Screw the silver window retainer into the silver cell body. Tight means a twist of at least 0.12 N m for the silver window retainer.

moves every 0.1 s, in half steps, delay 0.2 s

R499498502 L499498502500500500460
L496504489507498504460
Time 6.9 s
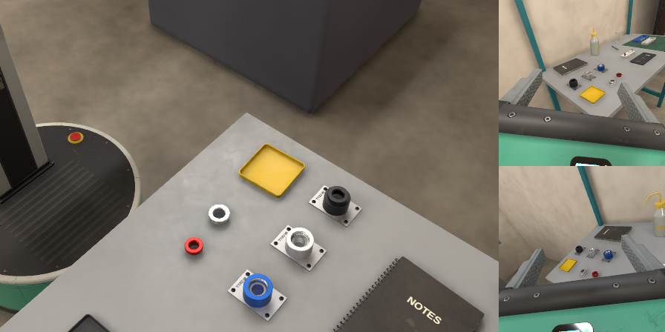C551 R428635361600507506504522403110e320702384 L514648488519507402406531484110e464699606

L494512473520496507460
L490520457532494512478
L489526445539492519500
L490528441541490520500e596454436
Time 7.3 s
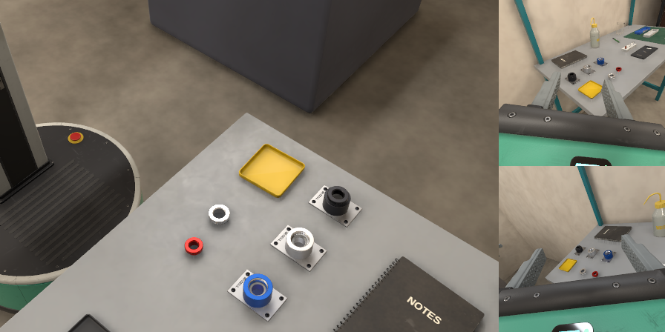C551 R428635361600507506504522403110e320702384 L513650483520517404405528485052e469695607

L489528437541486520500e588480399
L486528432541484520500e584488374
L485530426538482517500
L483532419535480518500
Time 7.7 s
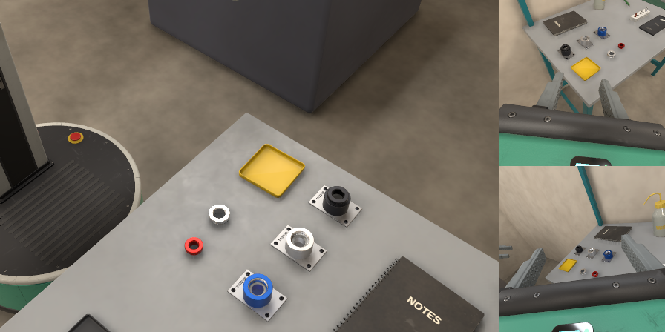C551 R429635361600507506504522403110e320702384 L511658467523552418403516483052e493685586

L483530416532478518500
L483528416528478517500
L483530416521478516500
L482530415517478514500
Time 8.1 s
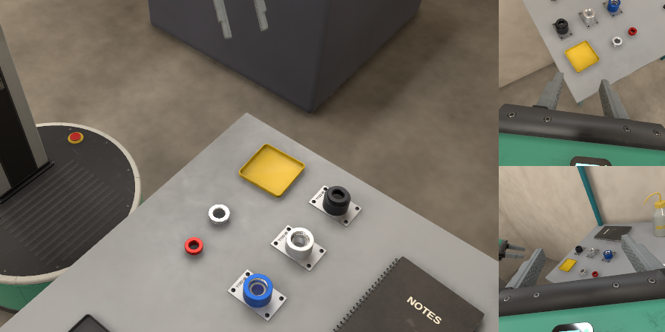C551 R428635360600507506504522403110e320702384 L508665448526574438405509470052e503683554

L483532416514476512500e496488398
L484532415509476511500e503470415
L486534416506476508500e506462426
L487536417505476507500e499466428
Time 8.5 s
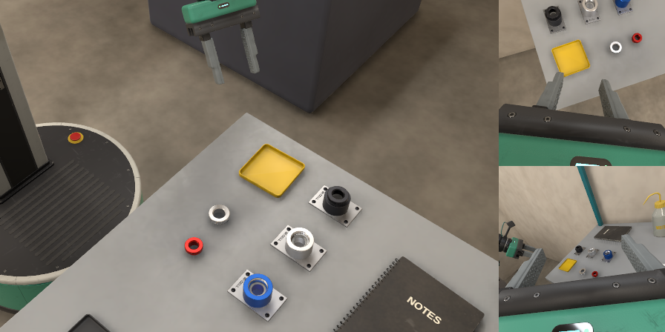C551 R428635360600507506504522403110e320702384 L504672429528583451411503454052e503680531

L487538417502476507500e486480424
L486540419500478506500e484478427
L488546420499476504500e478484431
L489550424499476504500e468496430
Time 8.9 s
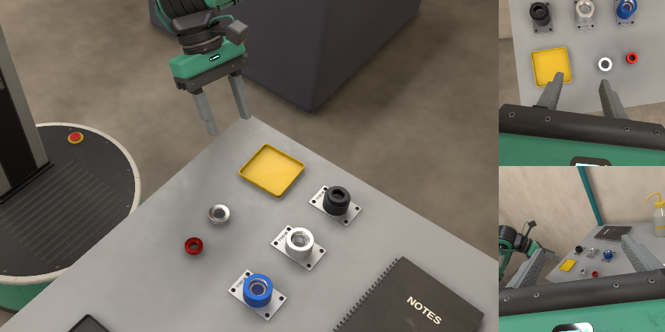C551 R428635360600507506504522403110e320702384 L502680412532585459420501440052e502675518

L490558438500478503500e471496442
L492562451500478500500e476494455
L497558470500482500500e480502469
R499498504 L499548486499486502500e488504484
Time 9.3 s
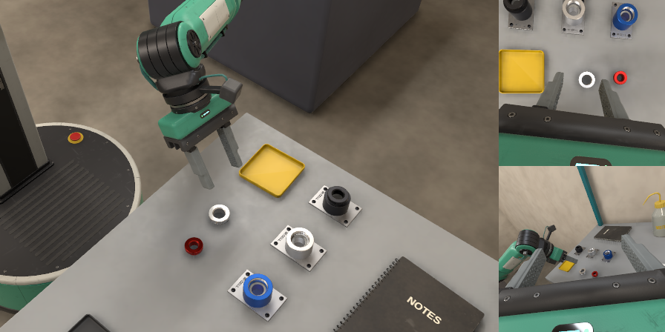C551 R428635360600507506504522403110e320702384 L500692396537587466432500427052e497672504

L500528497499492502500e497500495
L499508502
hold
hold
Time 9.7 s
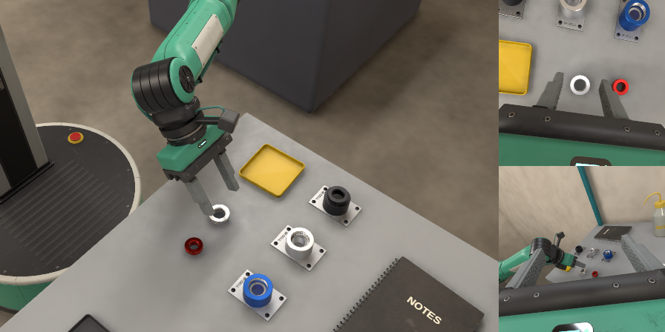C551 R428635360600507506504522403110e320702384 L500701393539587470439500421052e494672499

hold
hold
L500498506
L500496506
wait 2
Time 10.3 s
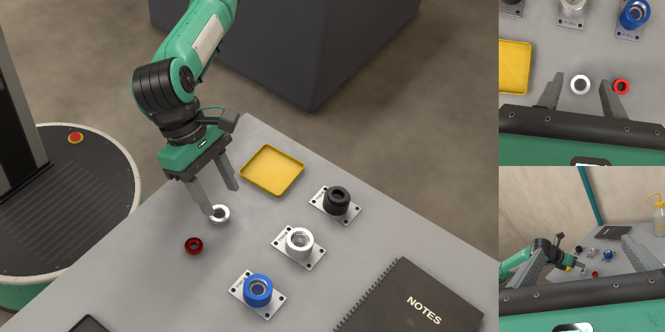C551 R428635360600507506504522403110e320702384 L499701393539587470439500421052e494672500

hold
L499508502498500499500
L499518502
L499532502
L499540502
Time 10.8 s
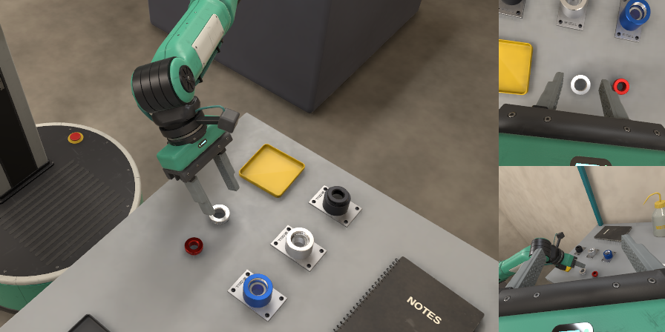C551 R428635360600507506504522403110e320702384 L499701393540587469439500421052e494672500

L499536502
L499524502
L499510502
hold
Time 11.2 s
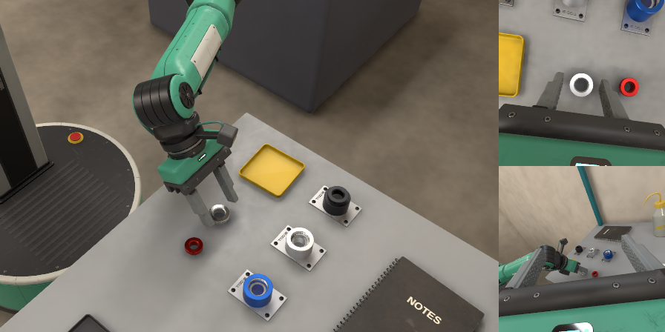C551 R428635360600507506504522403110e320702384 L499710393540587469439500421052e493675500

hold
hold
L500496503500500500460
L500496503500500500460
L500498503500500500460
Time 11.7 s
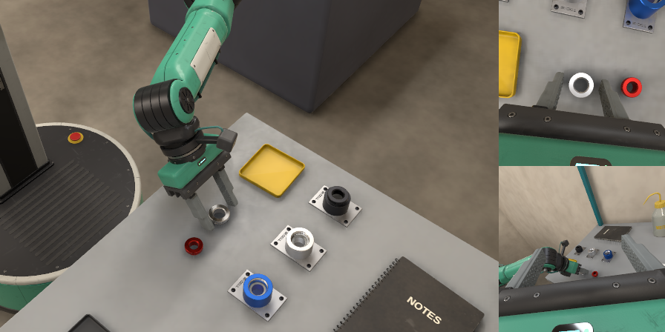C551 R428635360600507506504522403110e320702384 L499711392540586469439500421049e492676501

L500498503500500500490
L500498503500500500490
L500498503500500500490
L500490503500498500500
L500476503500494500500
L506460500500488500500e503472481
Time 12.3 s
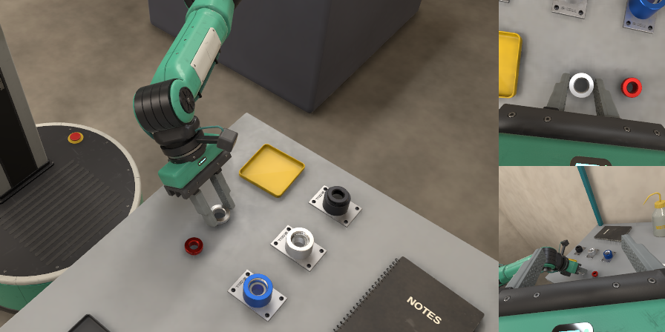C551 R428635360600507506504522403110e320702384 L499710392540587470439500421035e493676500

L514446496500482500500e510450477
L530446489500480500500e505450470
L548458481500478500500e493460465
L561472476500478500500
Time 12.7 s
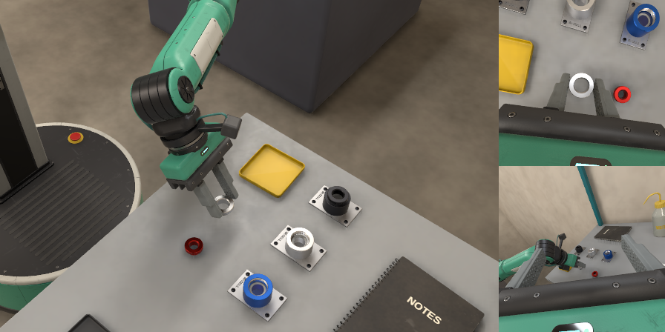C551 R428635360600507506504522403110e320702384 L503700391543587475449500414035e494667496

L566482473498478499500
L569492473498476499500e479462455
L569498473498476499500e474454451
L566502473498478499500e465454446
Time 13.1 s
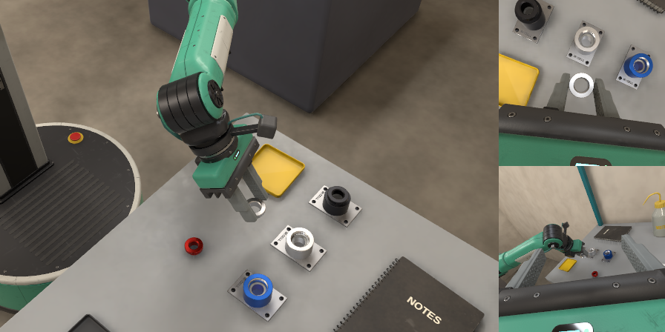C551 R428635360600507506504522403110e320702384 L517697385546587483465500406035e490659487

L562508475498480499500e451464441
L549514484498484499500e450476445
L532520491500488497500e451476452
L520514496500492497500e459480464
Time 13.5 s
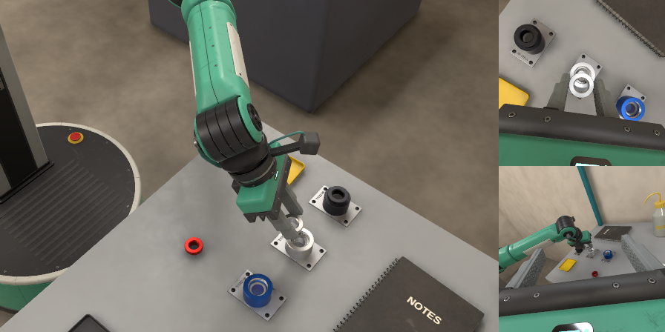C551 R428635360600507506504522403110e320702384 L529699379548587490478500402035e484652478

L507504501498496499500e477490480
hold
hold
hold
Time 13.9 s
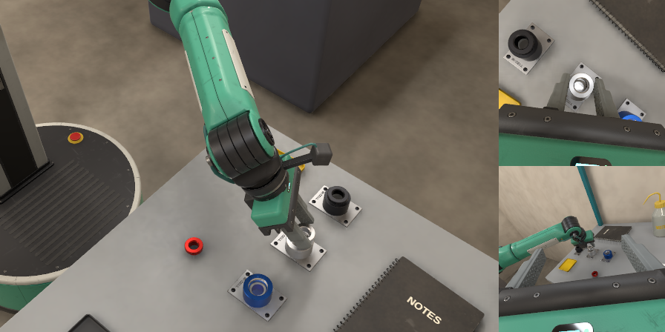C551 R428635360600507506504522403110e320702384 L533702378549587492484500401035e478649472

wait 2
L498498506
hold
L498498506
hold
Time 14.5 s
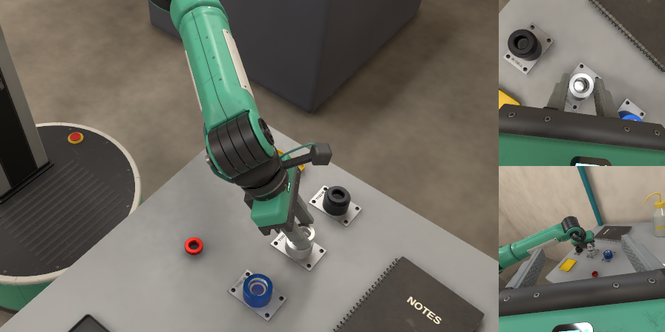C551 R428635360600507506504522403110e320702384 L533702378549587492483500401035e478649472

hold
L495502506
L493506508
L496508507
L499506507
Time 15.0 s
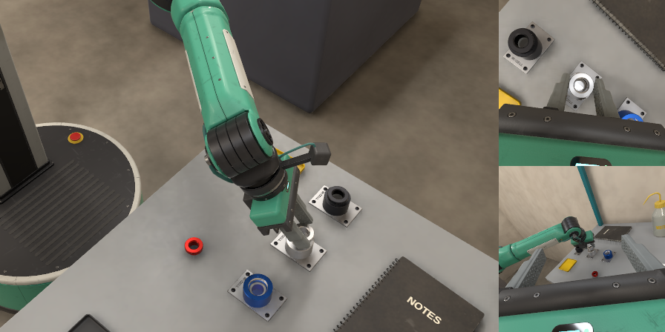C551 R428635360600507506504522403110e320702384 L532702378549587492483500401035e479649472

L499506504
L499504504
hold
L499498504
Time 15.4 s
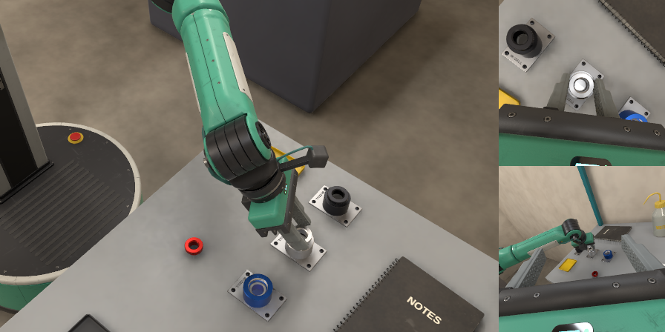C551 R428635360600507506504522403110e320702384 L532705378549587492484500401035e479651473

hold
hold
L499498504500512500500
L497498503500526500500
L497498503500542500500
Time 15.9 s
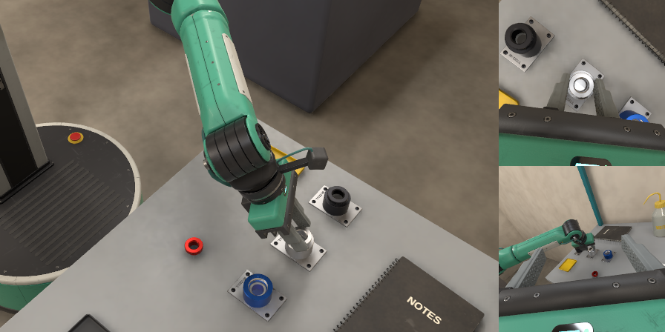C551 R428635360600507506504522403110e320702384 L532705378549587491482500402035e479651473

L497500503500552500500
L497500503502560501500
L496502502502564501500
L496502502502564501500
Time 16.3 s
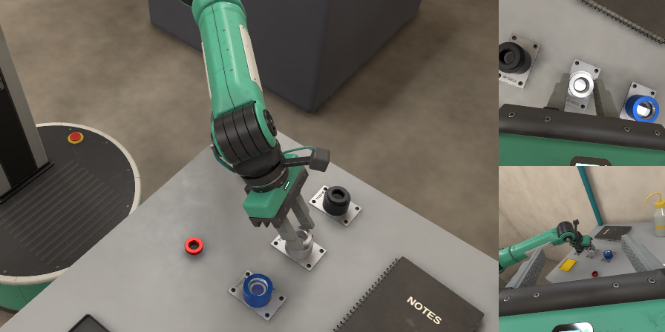C551 R428635360600507506504522403110e320702384 L532704378542586472445500416035e490655485

L496502502502566501500
L495502503502566501500
L495502503502566501500
L495502503502566501500
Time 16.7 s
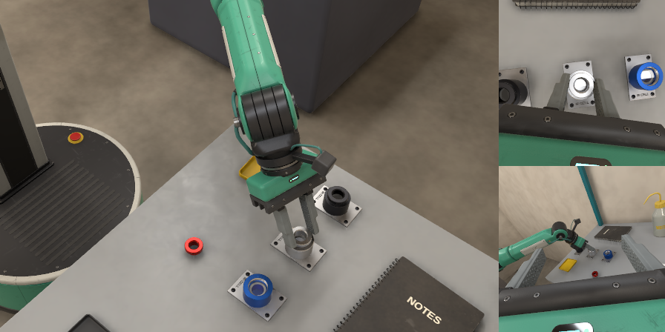C551 R428635360600507506504522403110e320702384 L531704377524586455412500453035e496657493

L495502503500566500500
L496502505500562500500
L496502505503556500500
L496502505503546500500
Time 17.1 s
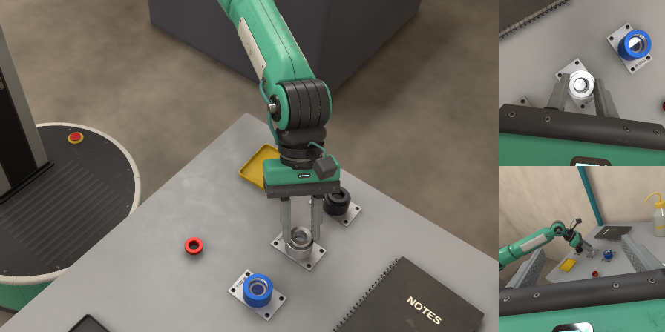C551 R428635360600507506504522403110e320702384 L531704377500586449400500500035e495656492

L496500505500532500500
L498500506500518500500
hold
hold
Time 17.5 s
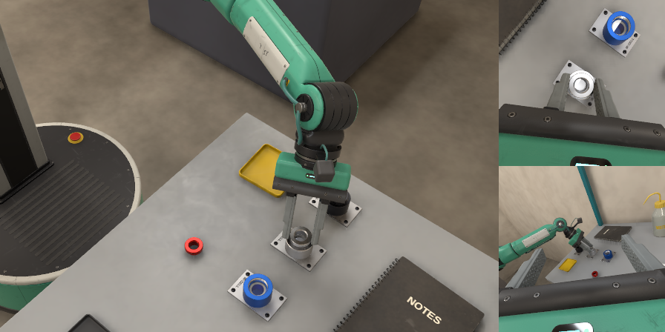C551 R428635360600507506504522403110e320702384 L530704377488586451403500525035e492653486

hold
L499500504500484500513
L499500504500466500500
L499498504500450500500
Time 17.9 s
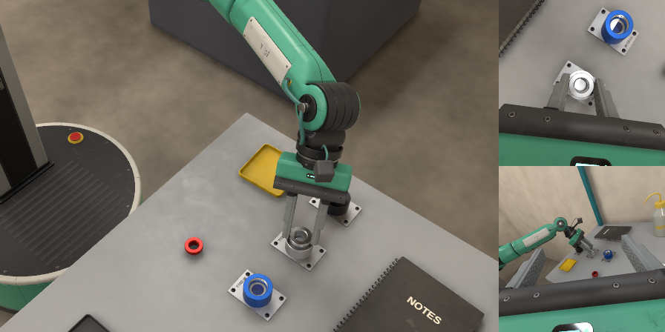C551 R428635360600507506504522403110e320702384 L530704377488587451403500525038e491653485

L500496503500438500500
L500496503498430499500e508510509
L502496504498424499500
L502498504500420500500
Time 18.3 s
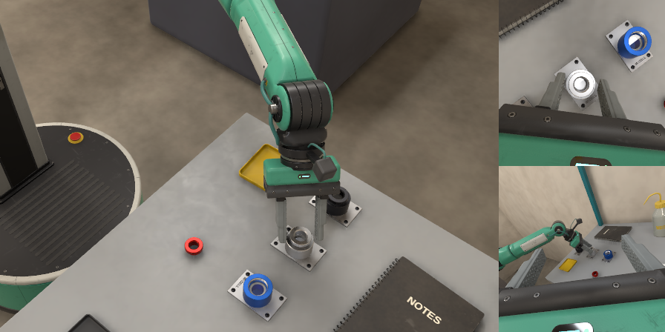C551 R428635360600507506504522403110e320702384 L531705377508587451401500484048e496656493

L502496504500420500500
L502496504498420499500
L503496505498422499500
L502496507498424499500
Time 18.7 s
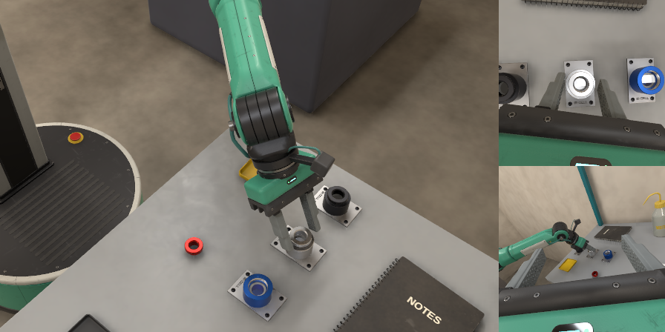C551 R428635360600507506504522403110e320702384 L532705378537587467433500426048e493655488

L500496506498432499500
L500496506500444500500
L500494506500460500500
L498496506500478500500
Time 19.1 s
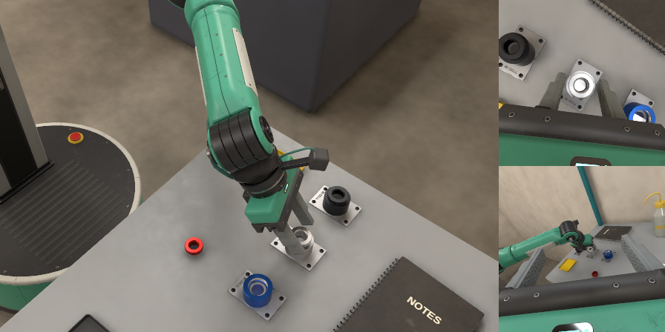C551 R428635360600507506504522403110e320702384 L532705378549587489477500403048e481651475

hold
hold
hold
L499498504500516500482
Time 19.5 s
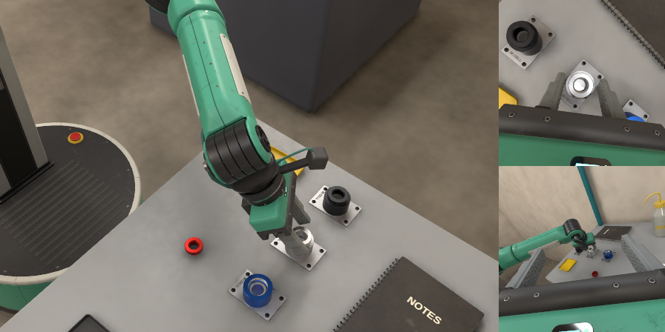C551 R428635360600507506504522403110e320702384 L532705378549587494487500401048e477649471

L497498503500534500500
L499500504500548500500
L496500502500562500500
L496500502502572501500
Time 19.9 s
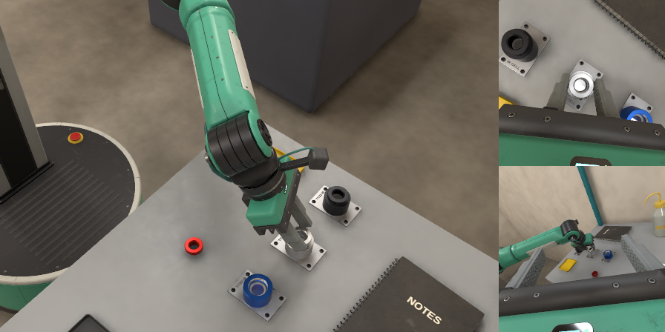C551 R428635360600507506504522403110e320702384 L532704378547586483465500406035e485652479

L496502502502578501500
L496502502502580501500
L495502503502580501500
L495502503502580501500e505514512
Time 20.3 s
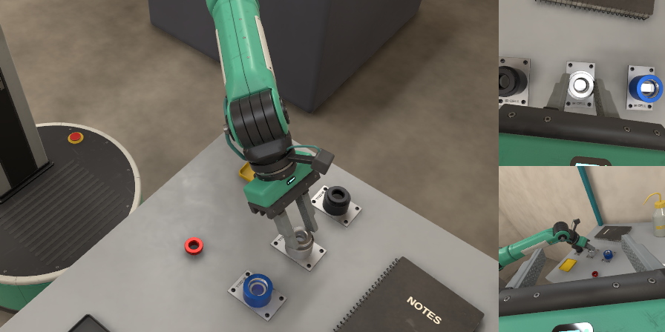C551 R428635360600507506504522403110e320702384 L532704377533586462424500434035e494654489

L495502503502578501500
L495502503502574501500
L495502503501568498500
L496500505501556498500
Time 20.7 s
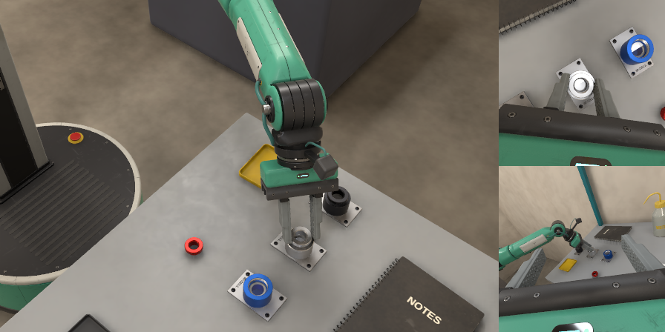C551 R428635360600507506504522403110e320702384 L531704377503587450400500494035e496656492

L496500505500540500500
L498500506500522500500
hold
hold
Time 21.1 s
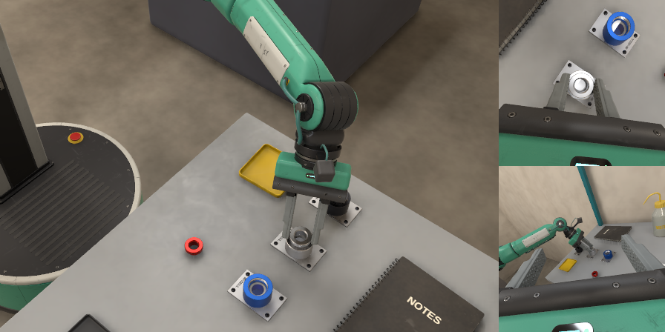C551 R428635360600507506504522403110e320702384 L530704377487587452403500526035e491653486

L499500504500484500513
L500500503500468500500
L500498503500452500500
L500496503500438500500
